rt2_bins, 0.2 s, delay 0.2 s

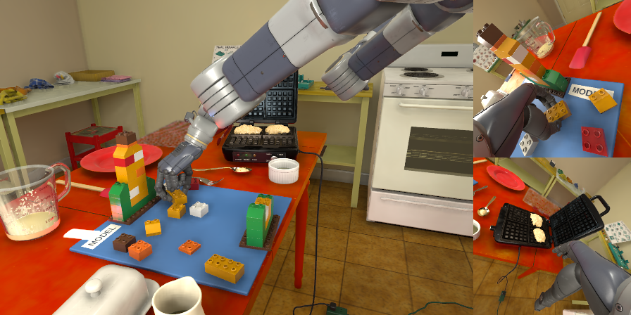R 398 -503 238, 0 0 -100, 100 -1 0, 96, tips 15 -12 123, 21 106 124, 4 106 125, -13 107 122, -28 104 102. L 599 81 28, 0 0 -100, -36 -93 0, 25, tips 16 -27 124, 24 -67 125, 7 -67 125, -10 -40 63, -21 -39 57. Base. Camera -2 584 414, 58 -73 -35, -79 -62 -2

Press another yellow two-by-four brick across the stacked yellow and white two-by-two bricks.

0 128 128 128 128 128 128 0 128 128 128 128 128 128 128 128 128 128 128 128 128 128 128 105 127 148 128 128 115 228 128 128 128 128 128 128 128 128 128 128 128 126 128 128 128 128 128 128
